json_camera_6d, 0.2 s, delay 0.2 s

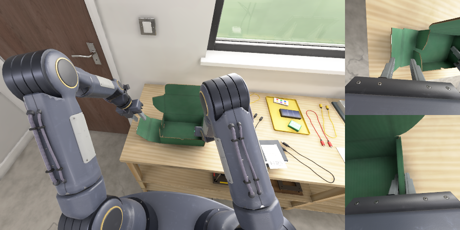R 169 91 871, 5 8 100, 100 6 -5, 11. L -163 17 796, 33 52 79, 94 -14 -31, 36. Base. Head 6 52. Camera 766, 0 -61 -79
{"right": {"position": [0.169, 0.091, 0.871], "rotation": [0.068, -0.995, 0.077, 0.997, 0.063, -0.054], "gripper": 0.011}, "left": {"position": [-0.163, 0.017, 0.796], "rotation": [0.054, -0.842, 0.536, 0.941, -0.136, -0.309], "gripper": 0.036}, "base": [0.000, 0.000, 0.000], "head": [0.106, 0.910]}

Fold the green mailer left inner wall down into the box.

{"right": {"position": [0.169, 0.089, 0.880], "rotation": [0.068, -0.997, 0.036, 0.996, 0.066, -0.052], "gripper": 0.011}, "left": {"position": [-0.199, 0.048, 0.876], "rotation": [0.079, -0.792, 0.605, 0.843, -0.270, -0.464], "gripper": 0.036}, "base": [0.000, 0.000, 0.000], "head": [0.104, 0.910]}
